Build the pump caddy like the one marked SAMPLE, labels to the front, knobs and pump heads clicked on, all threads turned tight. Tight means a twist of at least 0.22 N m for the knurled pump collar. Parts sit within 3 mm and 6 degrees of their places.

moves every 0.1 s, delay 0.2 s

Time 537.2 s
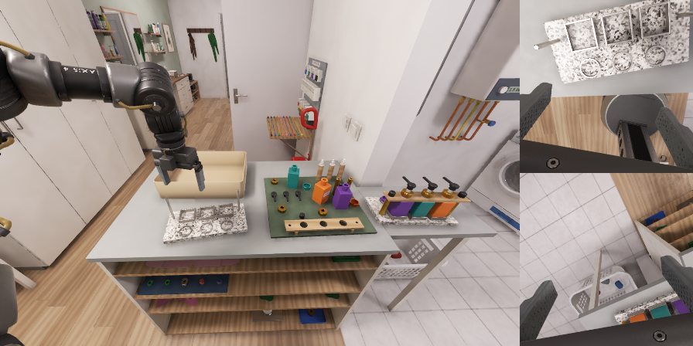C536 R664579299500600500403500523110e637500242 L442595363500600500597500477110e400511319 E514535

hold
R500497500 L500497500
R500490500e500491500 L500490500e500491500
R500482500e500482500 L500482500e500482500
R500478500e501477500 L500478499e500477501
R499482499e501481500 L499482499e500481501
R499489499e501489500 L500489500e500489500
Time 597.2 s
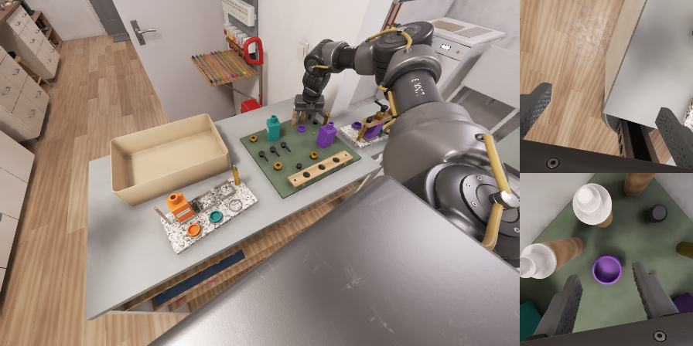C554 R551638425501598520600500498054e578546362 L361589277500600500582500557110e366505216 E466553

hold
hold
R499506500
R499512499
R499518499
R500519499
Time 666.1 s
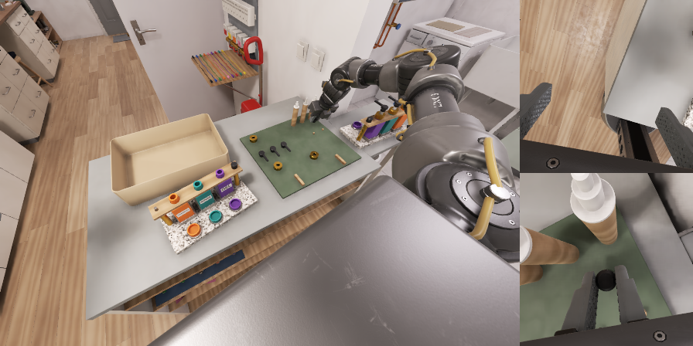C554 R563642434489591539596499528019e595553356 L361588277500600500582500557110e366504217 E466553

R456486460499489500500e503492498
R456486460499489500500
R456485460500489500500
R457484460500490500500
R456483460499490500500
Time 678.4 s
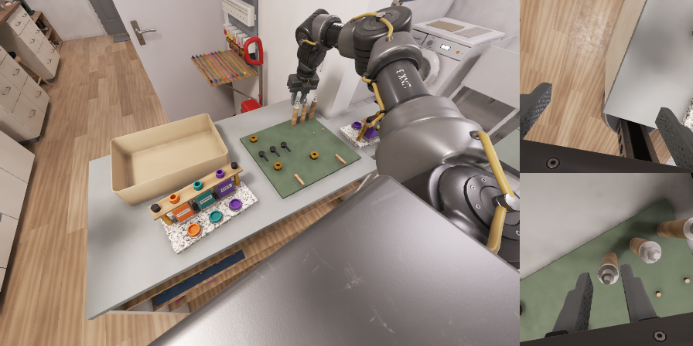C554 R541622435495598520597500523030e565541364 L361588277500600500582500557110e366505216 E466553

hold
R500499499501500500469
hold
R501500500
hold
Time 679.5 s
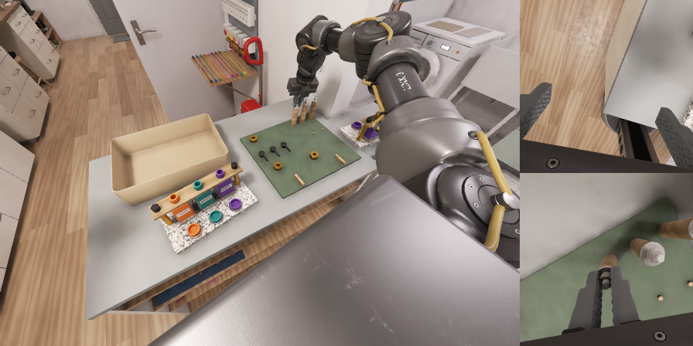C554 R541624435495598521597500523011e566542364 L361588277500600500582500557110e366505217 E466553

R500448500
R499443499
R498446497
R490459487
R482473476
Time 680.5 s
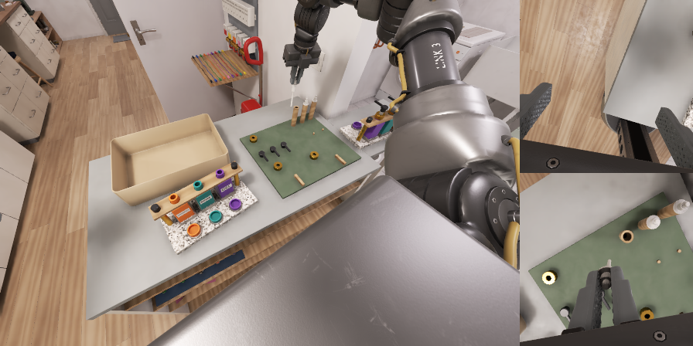C554 R532592423495598521597500522011e570522359 L361588277500600500582500557110e366505217 E466553

R463498451e494483494
R464497452499502500500e489482495
R464498451e485484496
R463497451e482487497
R463498451499502500500e476484496
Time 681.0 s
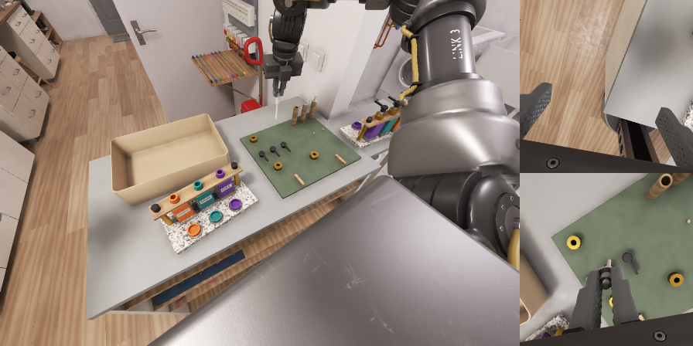C554 R515591400496598521598500519011e570514356 L361588277500600500582500557110e366505217 E466553

R463497452e471480493
R463497451500502500500e468481493
R463497451e465485493
R464497451499502501500e464488493
R464497452e462489492
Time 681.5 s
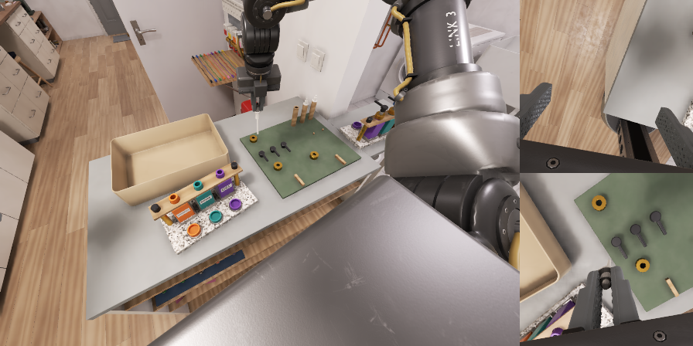C554 R497589376497598521599500517011e558505353 L361588277500600500582500557110e366505217 E466553

R465498453499502500500e459489490
R464497453e456488486
R465498453500501500500e456482479
R468498457500501500500e460483477
R476500466e468489482
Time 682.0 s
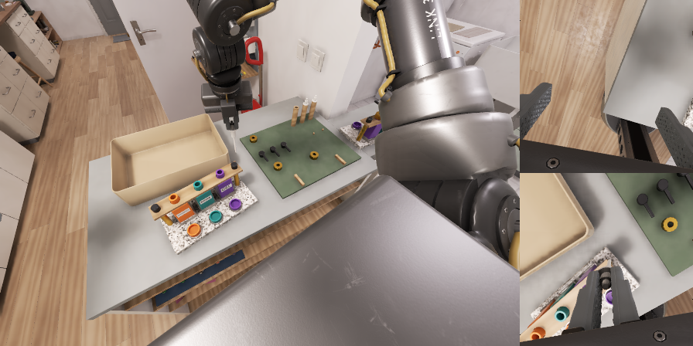C554 R480588353497598521599500514011e539500349 L361588277500600500582500557110e366505217 E466553

R485508479
R494514491
R499513499
hold
hold
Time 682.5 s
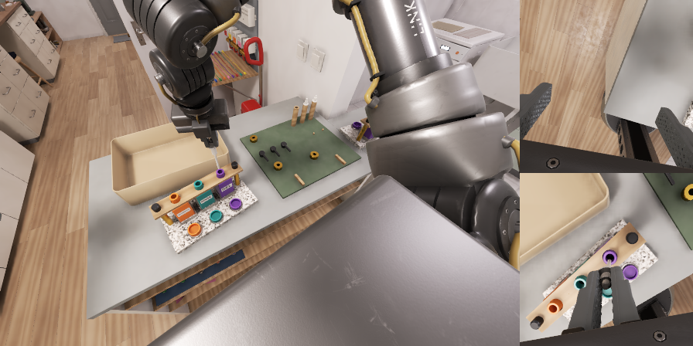C554 R470590339498598521599500513011e524496343 L361588277500600500582500557110e366504217 E466553

R500499499500501500500
hold
hold
R501501501
R501502501
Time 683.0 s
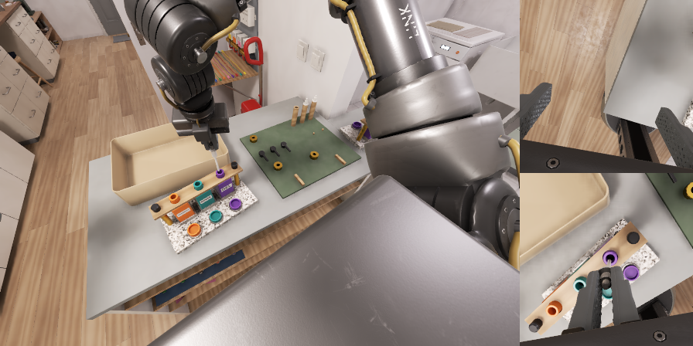C554 R470592339498598521599500512011e524497343 L361588277500600500582500557110e366505217 E466553

R501503500
R501504500
R501504500
R500505500
R500506500
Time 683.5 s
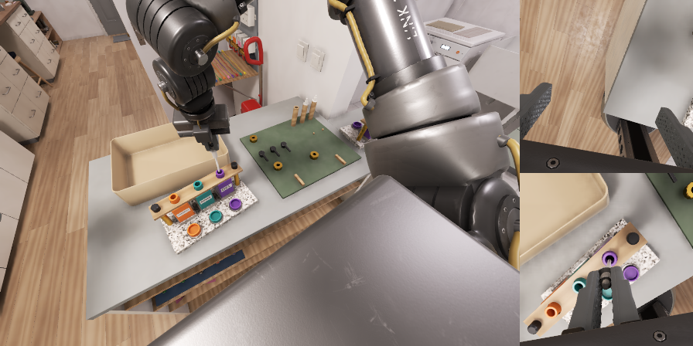C554 R470593339498598521599500512011e523498343 L361588277500600500582500557110e366505217 E466553

R500506500
R500505500
hold
hold
hold
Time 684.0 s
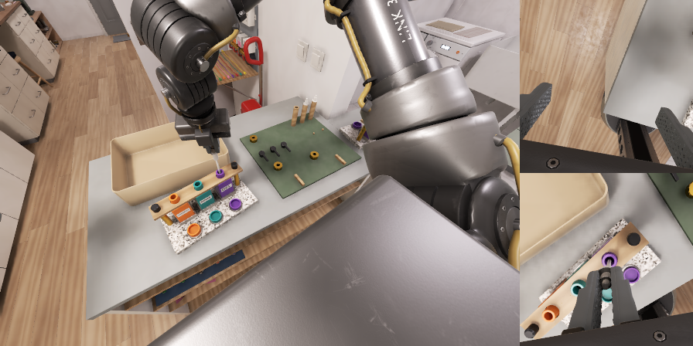C554 R470595339498598521599500512011e523500344 L361588277500600500582500557110e366504217 E466553

R501510500
R501521499
R500532499
R499535500e487521508
R500531500
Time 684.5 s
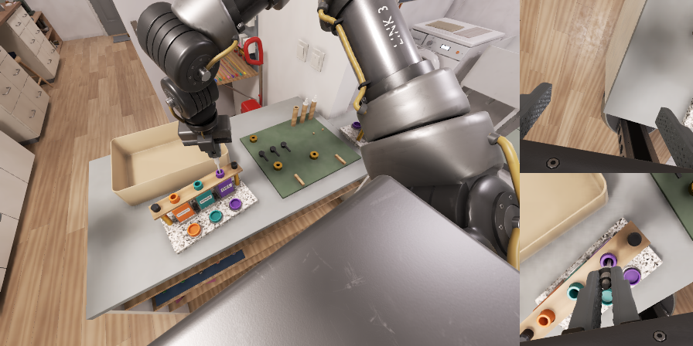C554 R470601339498598521599500512011e521502345 L361588277500600500582500557110e366505217 E466553

R500522500
R501517499
R501514499
R500514500
R500512500500500500513
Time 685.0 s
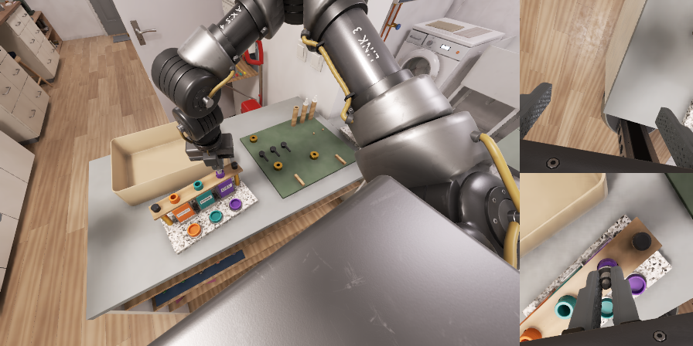C554 R470613339498598521599500512011e516511348 L361588277500600500582500557110e366505217 E466553

R500508500
hold
hold
R501498500
R501490501
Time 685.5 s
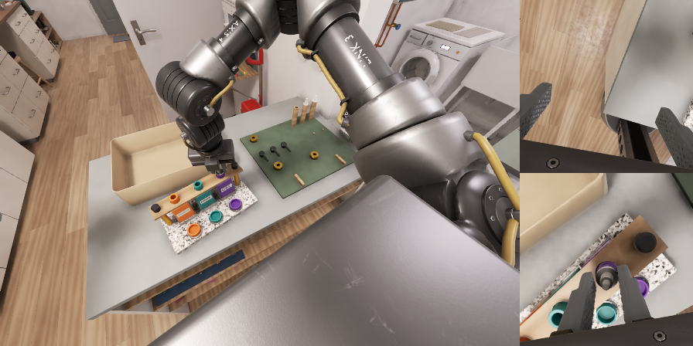C554 R470617338498598521599500512024e515515349 L361589277500600500582500557110e366505217 E466553

R503480503500500500506
R511476514501499501500
R521478525e535484505
R531486537502499500500
R535494543502499500500
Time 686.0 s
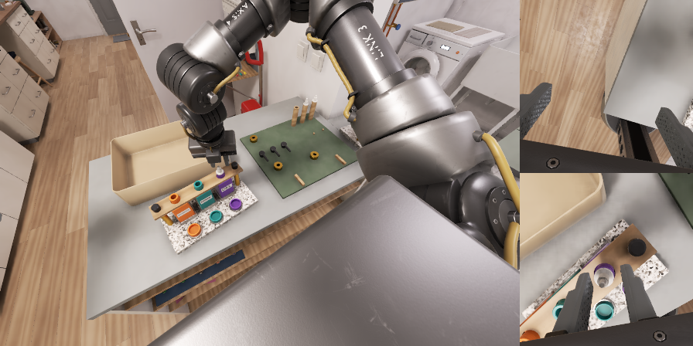C554 R473610342497598522599500513030e519511349 L361589277500600500582500557110e366505217 E466553

R537499546503498500500
R537500547
R537499545503498500500
R538499546503499501500e551515510
R538499545503499501500e549517508
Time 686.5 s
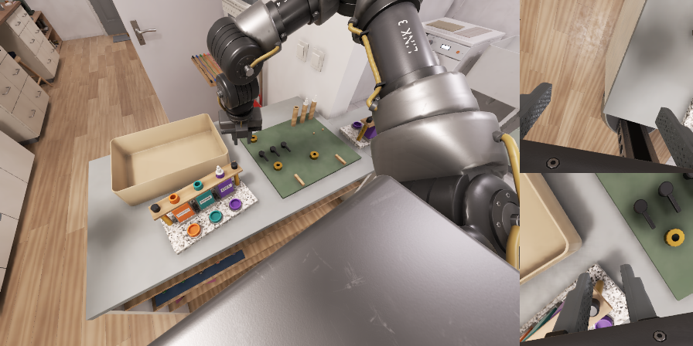C554 R489608363496597525599500515030e541510355 L361588277500600500582500557110e366504216 E466553

R538500546503499500500e545515504
R537500546503498500500e541513501
R536500545503498500500e541519501
R536499545503499500500e540519500
R538500545503499500500
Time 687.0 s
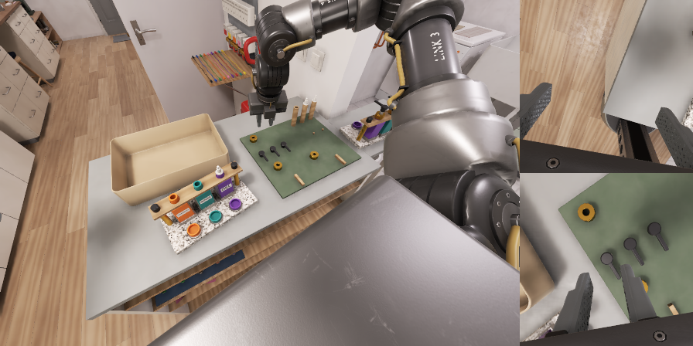C554 R507608385494596529598500518030e564517358 L361588277500600500582500557110e366505216 E466553

R537499545503498501500e531516497
R537500545503498501500e529519497
R537499545503499501500
R537499545504499500500
R536499546504499500500e515514498
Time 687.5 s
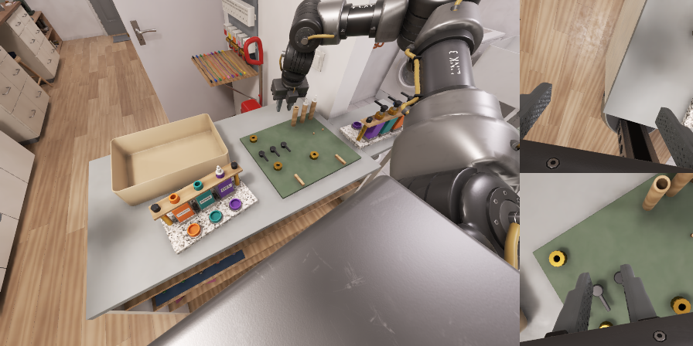C554 R525608407492594533598501520030e581526358 L361588277500600500582500557110e366504217 E466553

R536499545503498500500e511514499
R537499546503498501500e505511501
R536500545503498501500
R533500542503499500500
R528500535503499500500
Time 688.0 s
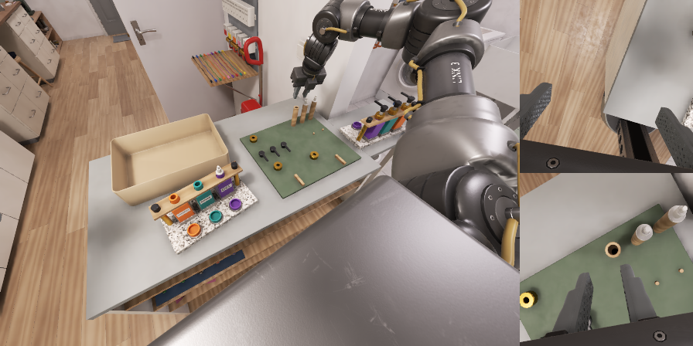C554 R543607429491593537597501523030e587532357 L361588277500600500582500557110e366505217 E466553

R518504523
R509510512
R502508504
hold
hold
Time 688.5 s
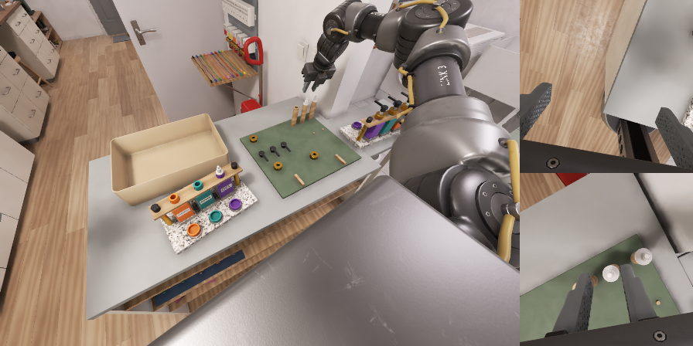C554 R553610442490592539597500524030e584535359 L361588277500600500582500557110e366505217 E466553

R500499500
hold
hold
R500509500
R499517500501500500500
R500526500
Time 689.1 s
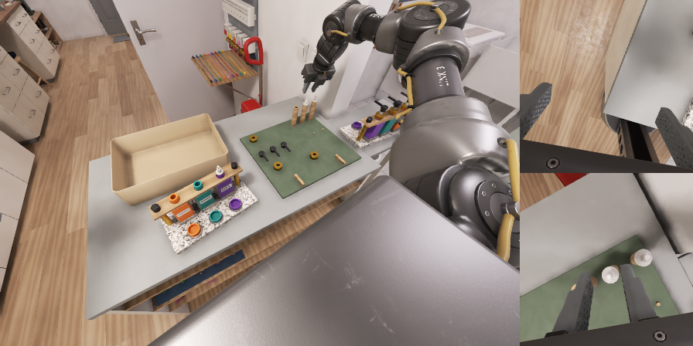C554 R553610442490591539597500524030e584536359 L361588277500600500582500557110e366504217 E466553

R500529501
R500525500
R499517500
R499508499
R500503499
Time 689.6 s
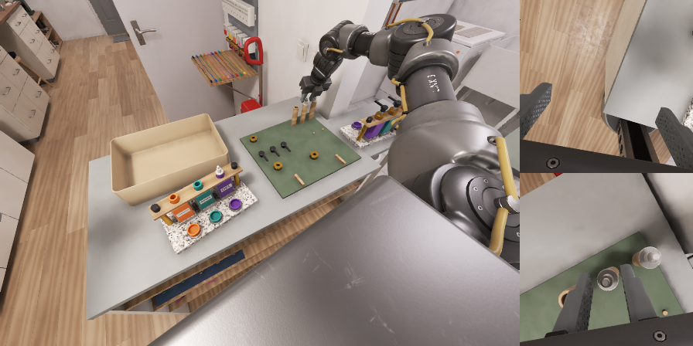C554 R552622442490591540597500524030e584542360 L361588277500600500582500557110e366504216 E466553

hold
R500500500500501500470
hold
hold
R500499500
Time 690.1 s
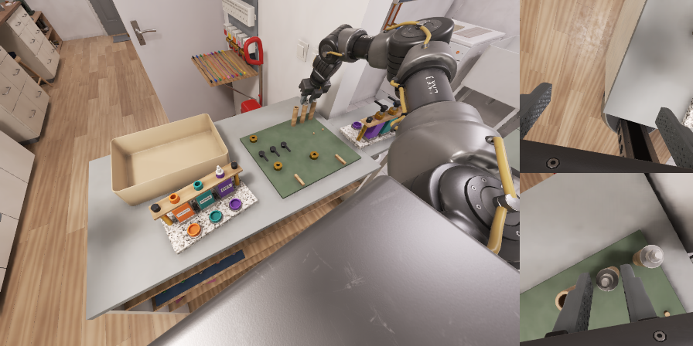C554 R552624442490591540597500524030e584543360 L361588277500600500582500557110e366505217 E466553

hold
hold
R500499501
R500490500
R500476500
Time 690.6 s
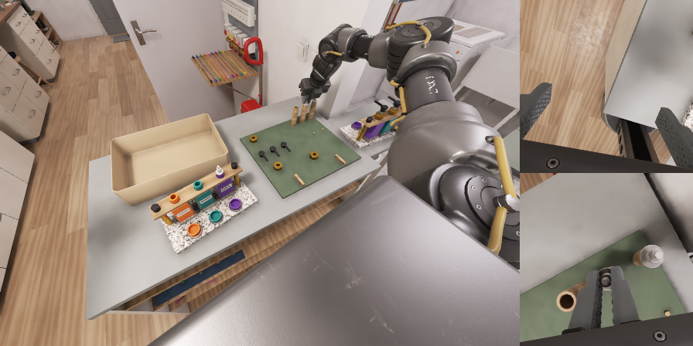C554 R552623442490591540597500523011e584543360 L361588277500600500582500557110e366505217 E466553

R500458500
R500446500
R499441499e496467495
R497446496e495469495
R488460486500499499500
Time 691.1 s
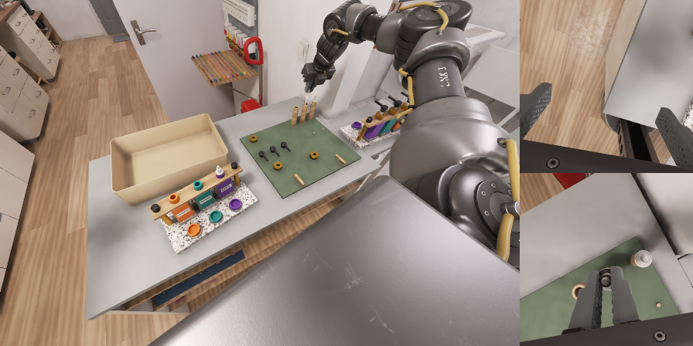C554 R552607442490591540597500523011e584536359 L361588277500600500582500557110e366504217 E466553

R477475473
R467487462500498500500
R462492456
R460495453499498500500
R459496453
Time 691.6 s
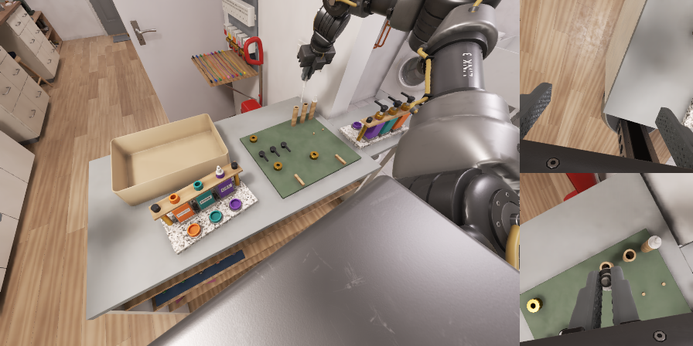C554 R543592431490591540597500525011e587526356 L361589277500600500582500557110e366505217 E466553

R458497453499498500500e494490499
R458496453
R458496452499498500500e483482500
R459496451499498500500e478478500
R458496451499498500500e474478500
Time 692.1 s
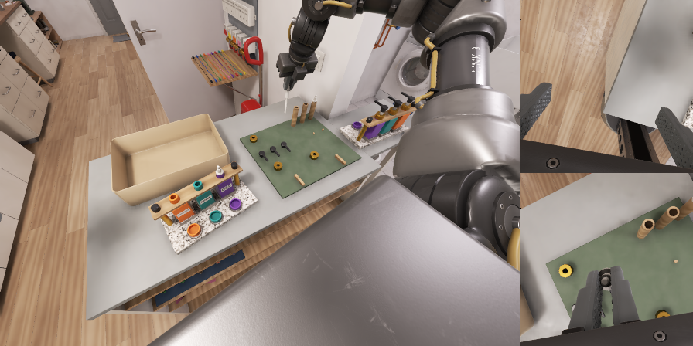C554 R524589409489591540596499527011e586522355 L361588277500600500582500557110e366505217 E466553

R458496452499498501500e470479500
R458495453e465474497
R459494453499498500500e461471495
R460493453e457474494
R460492453499498500500e456476492
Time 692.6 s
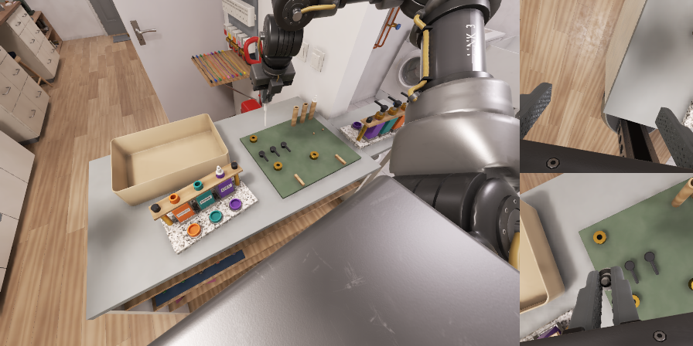C554 R504587385487591539595500530011e573512354 L361588277500600500582500557110e366505217 E466553

R459492453500498500500e453471486
R459492453500498500500e451470482
R459494452500498500500e450476481
R459495453499498500500e450483482
R459498453499498500500e449487481
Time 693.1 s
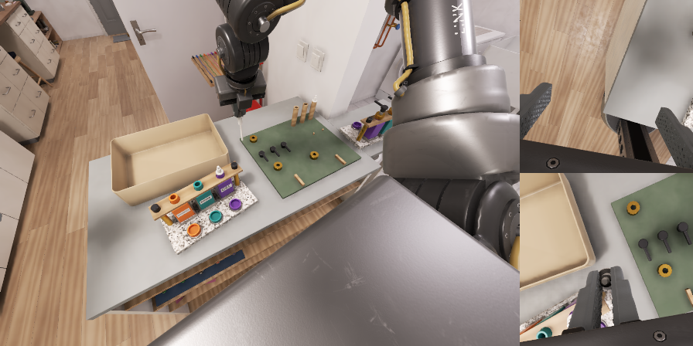C554 R484583363487591539594499533011e550498349 L361589277500600500582500557110e366505217 E466553

R460501453e448490479
R460504453500498500500e448494477
R460504454e449496475
R464507458500498500500e453500476
R470512465e460504480
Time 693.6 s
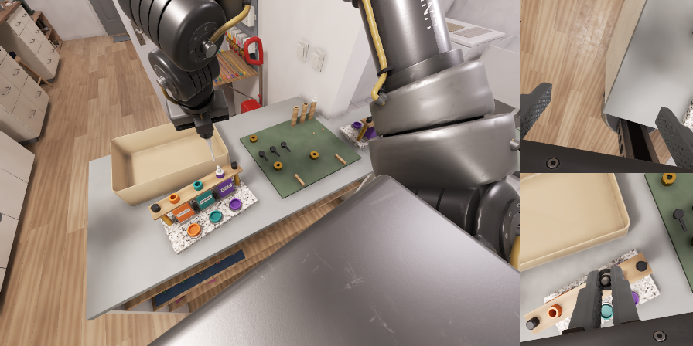C554 R465583340486591538593499536011e525491338 L361588277500600500582500557110e366504217 E466553

R481518478e471509490
R491521490e480512498
R499515498e491509503
Re497504502
R501501500
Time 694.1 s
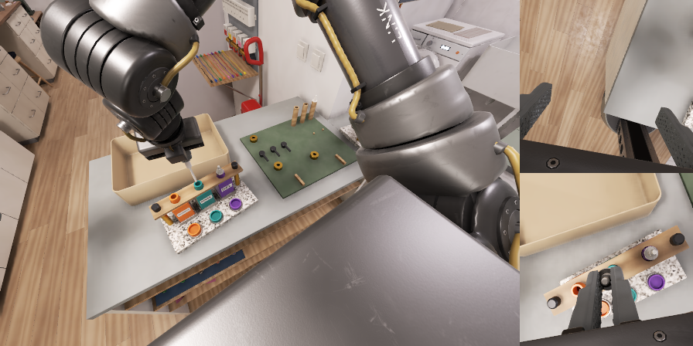C554 R454590328485591538593499537011e507494330 L361588277500600500582500557110e366505217 E466553

hold
hold
R500500500501500501500
R501501501504500503500
R501502500505499504500
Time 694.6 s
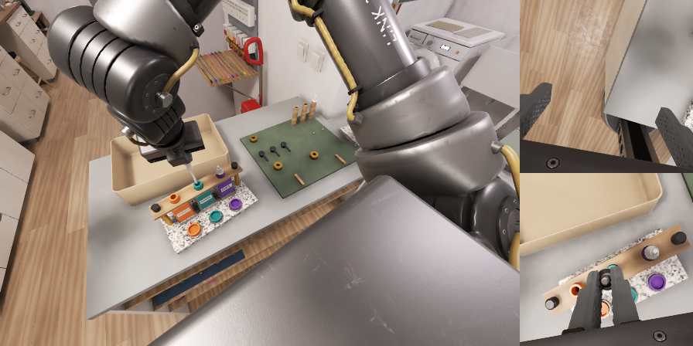C554 R454591327485591538593500537011e506495331 L361588277500600500582500557110e366505217 E466553

R501503500
R500504499
R500505500
R500505500
R500505501
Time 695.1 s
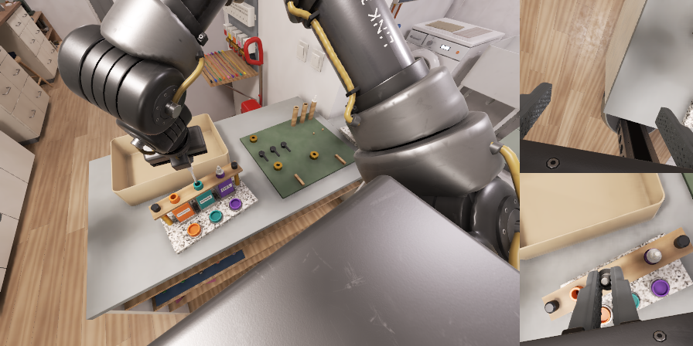C554 R454593327481589542593501538011e505495330 L361588277500600500582500557110e366505217 E466553

hold
hold
R501500499
hold
hold
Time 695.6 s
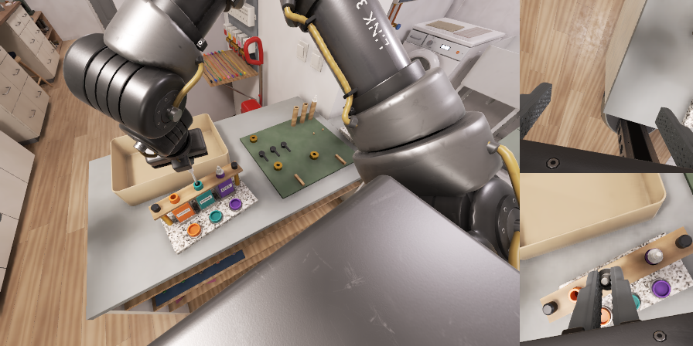C554 R454594328481589542593501538011e504497330 L361588277500600500582500557110e366505217 E466553

R500510500
R500522500
R500533500
R500536500e481524503
R500531500
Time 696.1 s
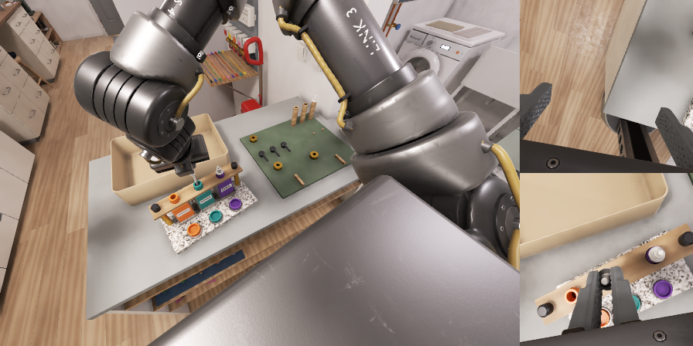C554 R454600327481589542593501538011e502499331 L361588277500600500582500557110e366505217 E466553

R500522500
R500516500
R501515500
R500514500
R500513500500500500513
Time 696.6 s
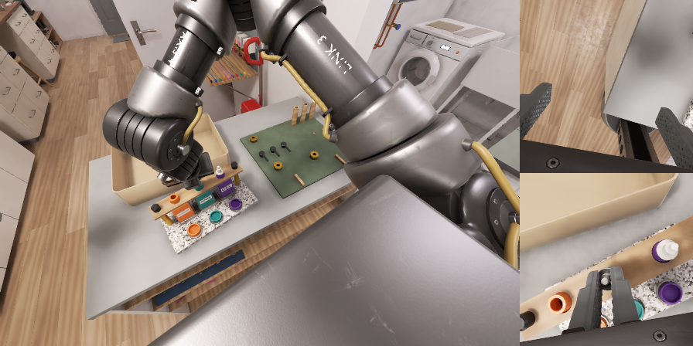C554 R454612328481589542593501538011e495509333 L361589277500600500582500557110e366505217 E466553

hold
hold
R501500499
R501498500
R501490501
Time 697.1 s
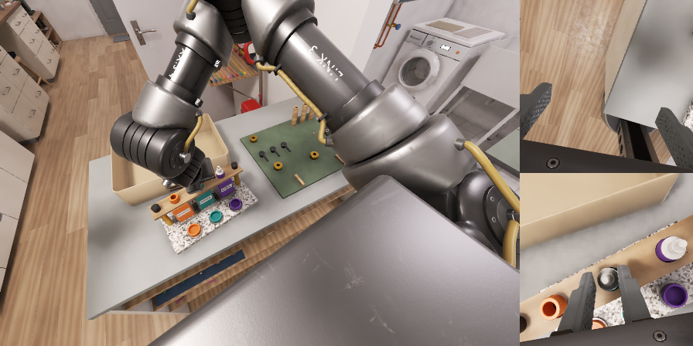C554 R454616328481589542593501538024e493513333 L361589277500600500582500557110e366505217 E466553

R503480504500501500506
R514477515
R526480527500501500500
R536488538499501499500e548490528
R540495544499502499500e552496530
